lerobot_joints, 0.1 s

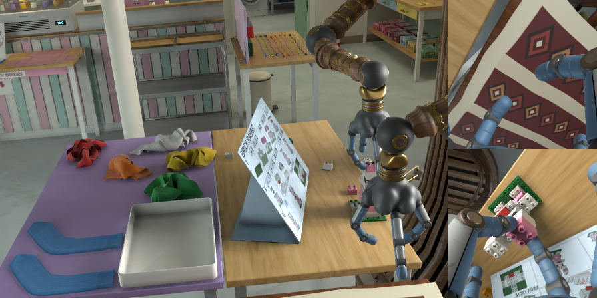R joints -19 59 -85 85 59 -91 107, 379 344 186, -1 0 -100, 100 -9 -1, 25, tips 0 -23 177, 115 0 177, 0 21 178, -116 0 177. L joints 96 80 -114 94 77 -67 -6, 452 706 158, 0 0 -100, -99 15 0, 53, tips 0 36 166, 146 0 158, 0 -36 166, -146 0 158. Torso joints 530. Base. Camera 858 1739 909, -2 -91 -41, -99 6 -8
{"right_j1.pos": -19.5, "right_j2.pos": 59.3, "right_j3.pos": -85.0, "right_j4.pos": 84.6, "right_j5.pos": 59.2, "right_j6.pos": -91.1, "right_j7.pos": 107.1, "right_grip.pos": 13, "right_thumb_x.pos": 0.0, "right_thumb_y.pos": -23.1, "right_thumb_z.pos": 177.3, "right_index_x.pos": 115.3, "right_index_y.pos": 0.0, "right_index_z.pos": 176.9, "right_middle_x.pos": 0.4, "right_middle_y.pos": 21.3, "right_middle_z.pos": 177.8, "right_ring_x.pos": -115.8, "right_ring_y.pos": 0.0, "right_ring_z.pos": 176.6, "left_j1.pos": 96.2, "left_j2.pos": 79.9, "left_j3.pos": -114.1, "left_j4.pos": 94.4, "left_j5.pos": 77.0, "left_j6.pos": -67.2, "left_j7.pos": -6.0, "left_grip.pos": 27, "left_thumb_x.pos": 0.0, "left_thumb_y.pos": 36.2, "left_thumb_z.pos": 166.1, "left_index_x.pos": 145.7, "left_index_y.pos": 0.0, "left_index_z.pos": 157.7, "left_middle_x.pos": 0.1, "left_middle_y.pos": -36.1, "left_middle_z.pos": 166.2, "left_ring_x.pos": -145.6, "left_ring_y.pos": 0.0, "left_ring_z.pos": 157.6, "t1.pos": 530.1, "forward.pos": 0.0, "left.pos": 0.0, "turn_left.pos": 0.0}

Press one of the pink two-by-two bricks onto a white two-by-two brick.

{"right_j1.pos": -19.5, "right_j2.pos": 59.2, "right_j3.pos": -85.0, "right_j4.pos": 84.6, "right_j5.pos": 59.2, "right_j6.pos": -91.1, "right_j7.pos": 107.2, "right_grip.pos": 5, "right_thumb_x.pos": 0.0, "right_thumb_y.pos": -12.1, "right_thumb_z.pos": 171.3, "right_index_x.pos": 115.4, "right_index_y.pos": 0.0, "right_index_z.pos": 176.8, "right_middle_x.pos": 0.4, "right_middle_y.pos": 5.3, "right_middle_z.pos": 168.9, "right_ring_x.pos": -115.9, "right_ring_y.pos": 0.0, "right_ring_z.pos": 176.5, "left_j1.pos": 96.3, "left_j2.pos": 79.9, "left_j3.pos": -114.1, "left_j4.pos": 94.3, "left_j5.pos": 76.9, "left_j6.pos": -67.2, "left_j7.pos": -6.0, "left_grip.pos": 27, "left_thumb_x.pos": 0.0, "left_thumb_y.pos": 36.3, "left_thumb_z.pos": 166.1, "left_index_x.pos": 145.9, "left_index_y.pos": 0.0, "left_index_z.pos": 158.1, "left_middle_x.pos": 0.1, "left_middle_y.pos": -36.4, "left_middle_z.pos": 165.7, "left_ring_x.pos": -146.1, "left_ring_y.pos": 0.0, "left_ring_z.pos": 158.3, "t1.pos": 530.3, "forward.pos": -0.1, "left.pos": 0.0, "turn_left.pos": 0.0}
